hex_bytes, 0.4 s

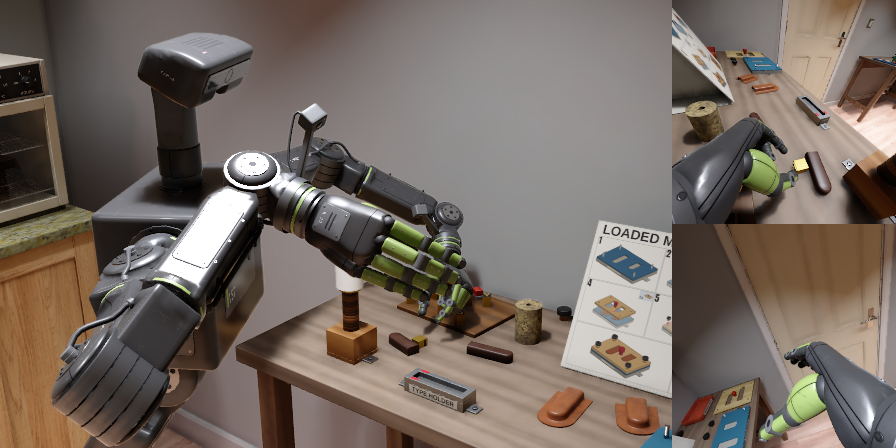R 92 368 936, 82 53 21, 33 -15 -93, 96, tips 15 -12 123, 21 106 124, 4 106 125, -13 107 122, -28 104 102. L 160 754 1607, -53 73 -43, -63 0 77, 16, tips 15 -26 125, 15 -70 126, 7 -44 74, -9 -41 66, -21 -39 59. Base. Camera 810, -1 33 94, 100 4 0

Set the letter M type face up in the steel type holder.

8008008008008008000008008008008008008008008008008008008008008008007F580080F7EE80781BD59800800800800800800800800800800800800800800800800800800
